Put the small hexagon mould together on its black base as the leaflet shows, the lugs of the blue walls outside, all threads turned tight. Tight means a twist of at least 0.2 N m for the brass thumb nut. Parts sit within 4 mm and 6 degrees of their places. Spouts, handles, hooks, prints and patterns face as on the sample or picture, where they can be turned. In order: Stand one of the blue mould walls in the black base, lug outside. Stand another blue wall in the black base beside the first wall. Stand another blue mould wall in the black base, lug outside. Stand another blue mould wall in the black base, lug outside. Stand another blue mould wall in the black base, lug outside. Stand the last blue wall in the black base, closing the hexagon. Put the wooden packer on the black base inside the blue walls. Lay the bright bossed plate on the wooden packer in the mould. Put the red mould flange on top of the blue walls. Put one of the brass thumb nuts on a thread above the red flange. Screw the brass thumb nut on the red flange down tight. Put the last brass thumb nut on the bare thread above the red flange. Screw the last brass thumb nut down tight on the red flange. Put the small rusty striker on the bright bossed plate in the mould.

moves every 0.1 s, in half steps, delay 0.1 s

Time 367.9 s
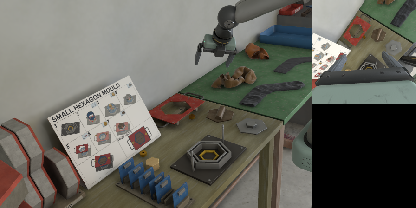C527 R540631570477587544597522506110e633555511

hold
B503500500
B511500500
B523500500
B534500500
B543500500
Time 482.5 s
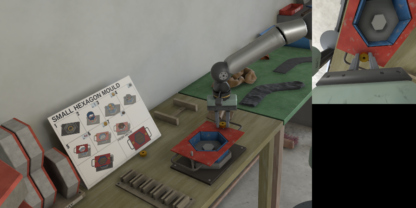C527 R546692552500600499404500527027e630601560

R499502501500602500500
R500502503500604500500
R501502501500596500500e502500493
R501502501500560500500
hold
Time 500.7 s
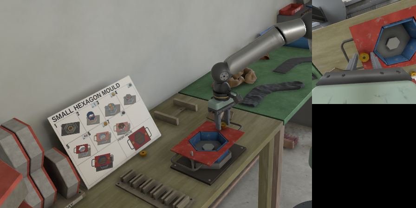C527 R546692553500600499429499430039e630601563

R500500500500390500500
R499500501500392500500
R500500500501392499500e496508525
R500500500501390499500
R500500500500390500500
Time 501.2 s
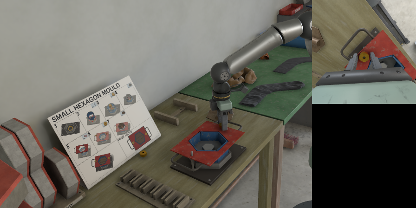C527 R546692553501600500525500403039e629603569

R500500500500390500500e498510531
R500500500500392500500
R500500500500392500500
R500500500500390500500e494516538
R499500501500390500500
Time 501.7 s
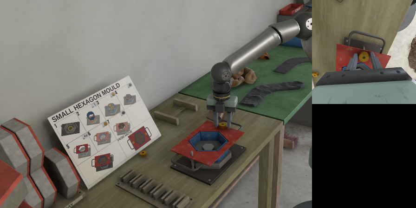C527 R546692553500600501596500473039e629606577

R500500500500392500500
R501500499500392500500e490526546
R500502500500390500500
R499502501500390500500
R500500500500392500500
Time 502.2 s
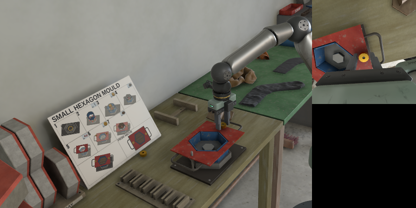C527 R546692553500600500571500570039e626612590

R500500500500392500500e483540550
R501500499500390500500
R500500500500390500500
R500500500500416500500
R500502500500460500500
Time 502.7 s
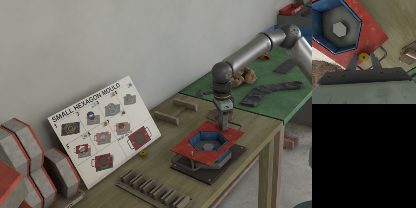C527 R546692553499600500478500597039e622623602

hold
R500500500
hold
R500500500500502500461
hold
hold
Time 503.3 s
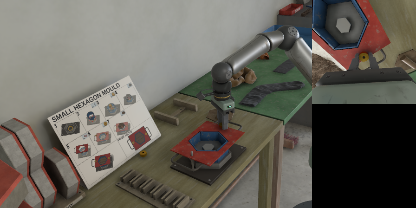C527 R546692553499600500468500595027e621625604

hold
R499500501500524500500
R499500501500564500500
R499500501500592500500e513466467
R499500501500602500500
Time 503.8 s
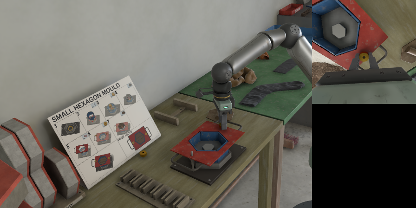C527 R546692553499600500500500600027e622622602

R499500501500604500500
R499500501500606500500
R500500503500604500500e512470457
R500500503500604500500
R500500503500604500500
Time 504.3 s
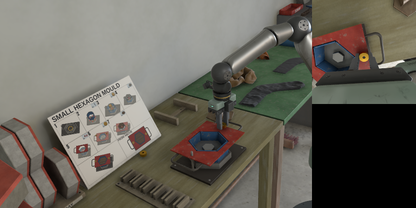C527 R546692553500600500583500556027e626612590

R500500503501604499500
R500500503501604499500e505480461
R500500503500604500500
R500500503500604500500
R501500501501604499500e503488468
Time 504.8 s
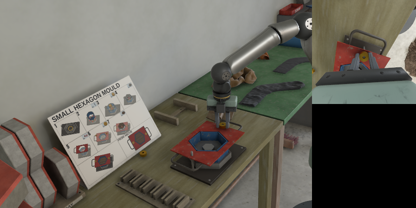C527 R546692553500600500592500462027e628606579

R501500501501604499500
R501500501500604500500
R501500501499602499500
R501500501499602499500e501496480
R501500501500604500500
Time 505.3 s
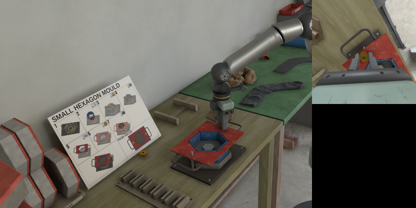C527 R546692553500600500520500402027e629603570

R501500501500604500500
R501500501499602499500
R501500501499602499500e501496486
R501500501500602500500
R501500501500602500500
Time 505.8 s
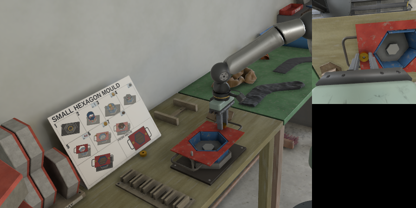C527 R546693553500600500429500429027e630602564

R500500500500602500500
R500500500500604500500e501498489
R500500500500604500500
R500500500500602500500
R500500500500602500500
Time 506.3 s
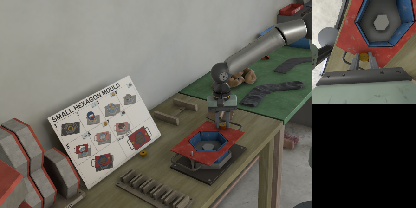C527 R546693553500600500402500520027e630601560

R500500500500602500500
R500500500500602500500e502500493
R499500501500604500500
R499500501500580500500
R499500501500538500500
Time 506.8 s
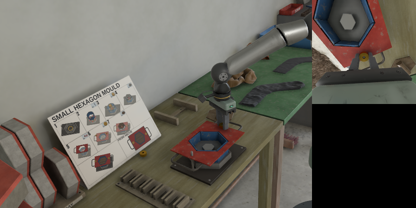C527 R546693553500600500460500592027e630601557

hold
hold
R499500501500498500512
hold
hold
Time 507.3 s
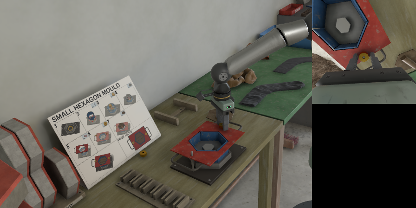C527 R546693553500600500469500595039e630601556

hold
R501500499500492500500
R500500500500454500500
R500500500500412500500
R500500500500394500500
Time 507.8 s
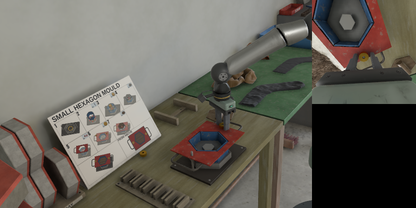C527 R546693553500600500446500584039e630601556

R500500500500392500500e500500518
R500502500500390500500
R500502500500390500500
R501500499500390500500
R501500501499390499500e499504520
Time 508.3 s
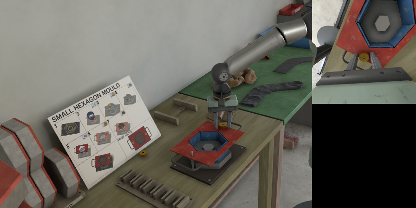C527 R546693553500600500400500496039e630601560

R500500500499392499500
R499500501500392500500
R499500499500390500500e499504520
R500500500500390500500
R500500500500390500500
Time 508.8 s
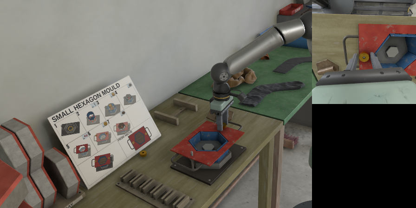C527 R546693553500600500453500412039e630602565

R501500499500390500500e499506525
R500500500500392500500
R500500503500392500500
R500500500500390500500e497508530
R500500500500390500500
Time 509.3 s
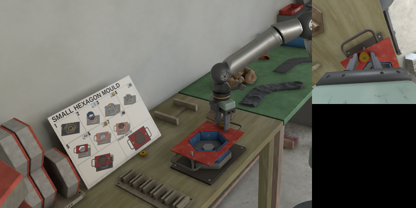C527 R546693553500600500553500415039e629603571

R500500500500390500500
R499500499500390500500e495516537
R500500500500392500500
R500500500500392500500e493520544
R500500500500390500500
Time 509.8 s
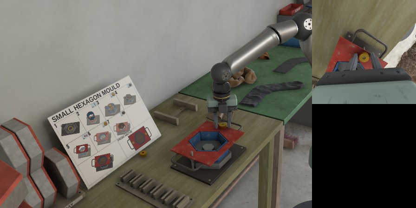C527 R546693553500600500600500503039e628607581

R500502503500392500500
R501500499500392500500e489530548
R500500500500390500500
R499502501500390500500
R499500499500392500500
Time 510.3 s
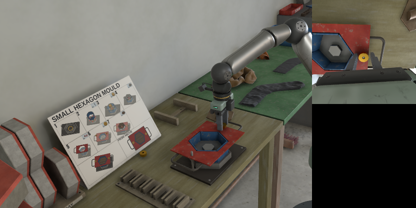C527 R546693553500600500547500588039e625615593

R500500497500392500500
R500500500500398500500e482544543
R500500500500436500500
R500502500
hold
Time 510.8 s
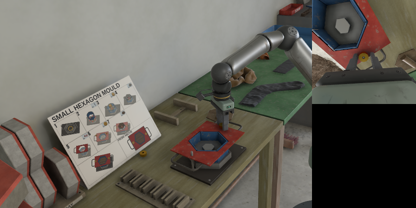C527 R546693553499600500469500595039e621625604

hold
R500500500500500500461
hold
hold
hold
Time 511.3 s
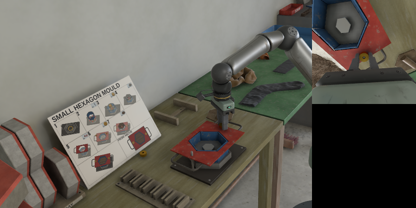C527 R546693553500600500469500595027e621625604

R500500500500508500500
R500500500500544500500
R500500500500582500500
R500500500500600500500
R501500501500602500500
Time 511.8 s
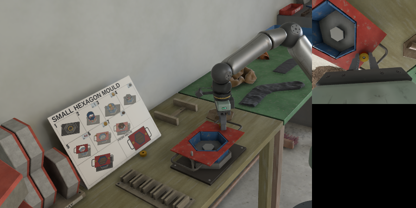C527 R546693553500600500511500599027e622621600

R500500503500602500500e514468461
R501500501500602500500
R501500501500602500500
R501500501500602500500
R501500501500604500500e507478459
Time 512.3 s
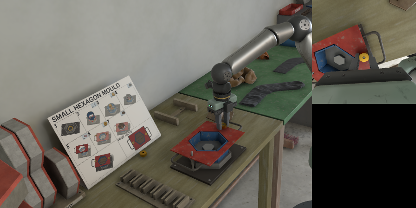C527 R546693553500600500589500546027e626611588

R501500501501604499500
R501500501501602499500
R501500501500602500500
R501500501500602500500e505488469
R501500501501602499500
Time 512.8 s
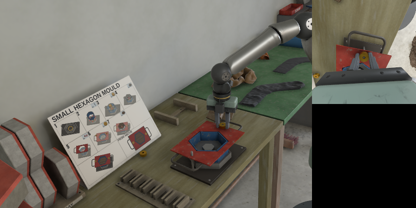C527 R546693553500600500588500452027e629605577

R501500501500602500500
R501500501500602500500
R501500501499602499500e500494479
R501500501499604499500
R501500501499604499500
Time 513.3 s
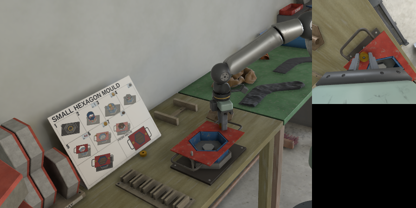C527 R546693553500600500509500400027e629603569

R501500501499596499500
R501500501500558500500
R501500501500520500500
hold
hold
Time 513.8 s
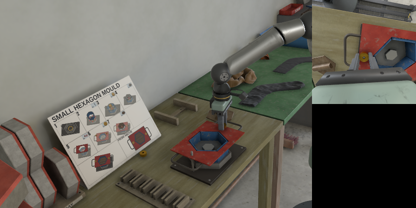C527 R546693553500600500454500411027e630602565

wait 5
R501500501500498500512
hold
R500500500
hold
R500498500
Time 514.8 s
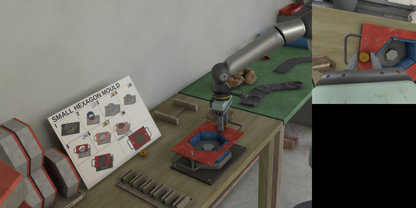C527 R546693553500600500454500411039e630602565

R500484500e504500504
R500468500
R500464500
R501472499
R500484500
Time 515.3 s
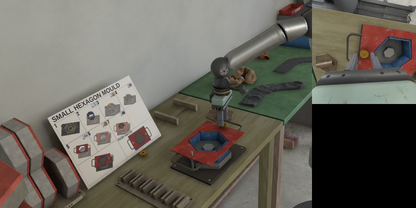C527 R546687553500600500455500411039e632601564

hold
hold
hold
B504500500
B513500500
B525500500
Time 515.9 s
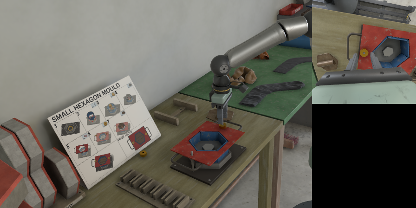C527 R546685553500600500455500411039e632601564

B538500500
B549500500
B556500500
B560500499
B561500499
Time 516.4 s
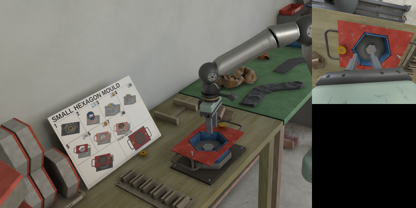C527 R532685536500600500455500411039e618601547

B560500500
B555500500
B547500500
B536500500
B524500500
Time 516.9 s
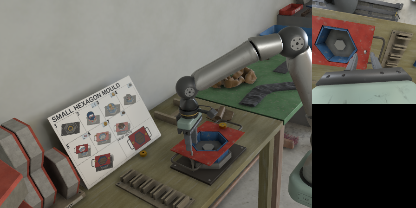C527 R511685512500600500454500411039e597601523

B512500500
hold
hold
hold
hold
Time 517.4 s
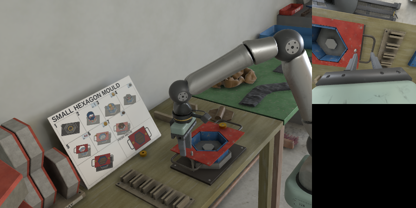C527 R507685507500600500454500411039e593601518

hold
R485502513500498500507
R466506531
R449514548500494500500
R437520559500490500500
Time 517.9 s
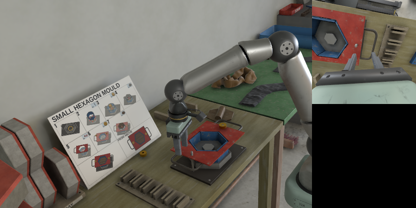C527 R502686512500600500456500410046e590602520

R430524565500490500500
R425528567500490500500e435550545
R427528565500490500500e434556543
R427530568501490501500e437560538
R428530567501490501500
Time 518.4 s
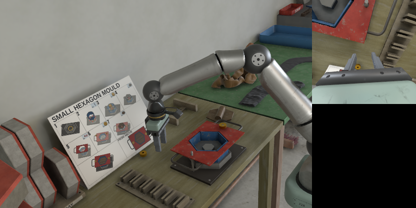C527 R482693530501600499465500406046e572615531

R430534565501490501500
R436540560501490501500
R443544551500492500500
R463542533500496500500
R482536513
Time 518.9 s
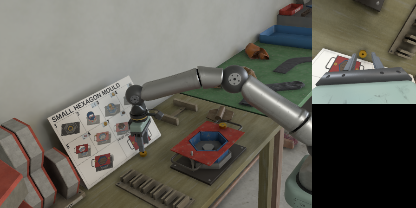C527 R465704546501600500473500404046e555634538

R496520504
hold
hold
R500500500
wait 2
R500502500500504500500
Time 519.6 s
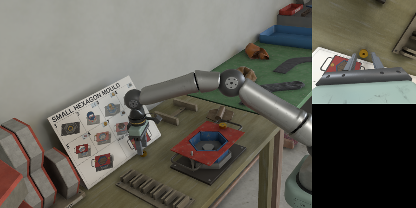C527 R464708547500600500473500404046e553638538

R500506500500510500500
R500508500500516500500
R500510500500520500500
R500512500500522500500
R501514501500518500500
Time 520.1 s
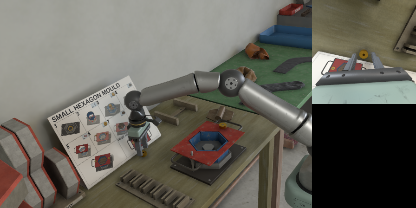C527 R464710547500600500462500407046e553638538

R501518501500510500500
R500520500
hold
R500504500
R500500500501500501460
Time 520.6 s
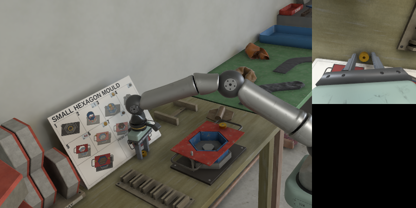C527 R464714547500600500454500411046e552639538

R500500500500500500460
R500500500500500500465
hold
R500496500
R503480497e507494505
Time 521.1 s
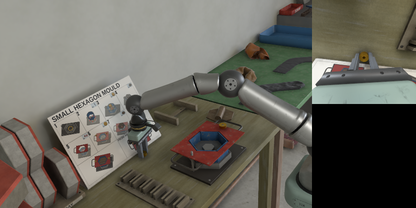C527 R464714547500600500454500411027e552639538

R510460493500498500500
R524450484500486500500
R538446471500474500500
R547450466500468500500
R550456466499464499500
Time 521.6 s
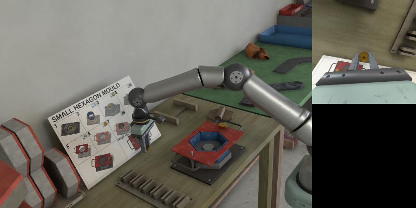C527 R469704543500600500464500407027e558631538

R549460464499464499500
R549462464500464500500
R550464463500464500500
R553464463499464499500e548462494
R553464463499464499500e548464494
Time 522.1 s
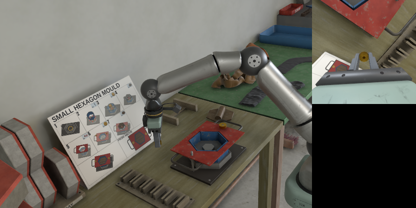C527 R482693534499600500497500400027e572617535

R552466465500464500500e549464489
R552466462500464500500e549466483
R552466462501464499500e549468480
R553468460501464499500
R555470462499464499500
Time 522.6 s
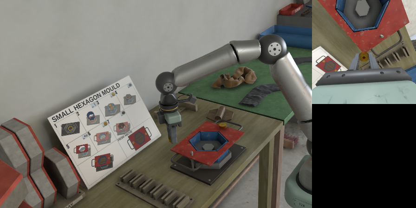C527 R497683523499600500532501405027e586607531

R556476461499466499500
R552484462500472500500
R538502471500484500500
R522518486
R509516495
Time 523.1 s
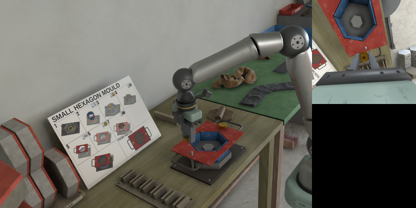C527 R511679514499600500556501417027e599600523

R503506497
hold
hold
hold
R499512501
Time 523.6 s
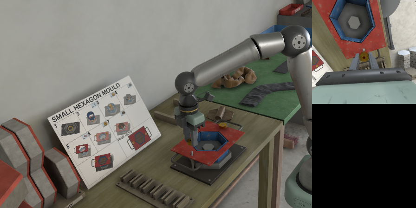C527 R512681513500600500556500417027e599599523

R499526501
R500532500
R501530501
R500522503
R500516500
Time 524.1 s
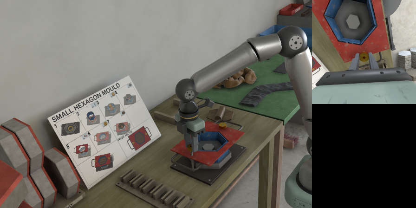C527 R512688513500600500556500417027e597600524

R501514499e494506511
R500514500e492506512
R500512500
R499508499
R500504500
